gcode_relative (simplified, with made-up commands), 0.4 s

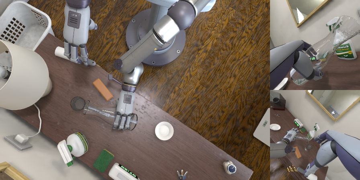R 557 -200 1095, 0 0 -100, 100 0 0, 106, tips 16 -12 136, 28 115 137, 5 116 138, -18 116 134. L 778 -58 807, 67 -12 -73, -73 -28 -63, 66, tips 17 -10 136, 26 -93 138, 6 -92 138, -16 -95 134. Camera 739 7 1715, -13 -3 -99, -29 96 1

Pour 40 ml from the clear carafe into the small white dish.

T2 G91 G1 X-12.1 Y80.1 Z12.4 A0.3 B4.3 C2.7 S51.1
